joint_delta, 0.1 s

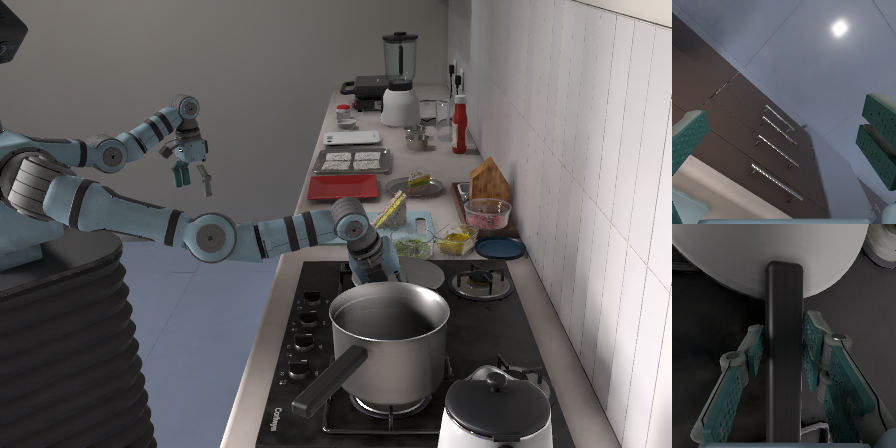R joints 57 40 36 -146 73 -81, 554 -545 55, 48 -4 -88, 65 -66 39, 33. L joints 68 0 46 0 -114 0, 552 212 105, 0 0 -100, 0 100 0, 120. Torso joints 365. Camera -301 -1368 702, 60 70 -38, 75 -66 -4

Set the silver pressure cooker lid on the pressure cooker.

R418506643503541618492 L499501503501498500500
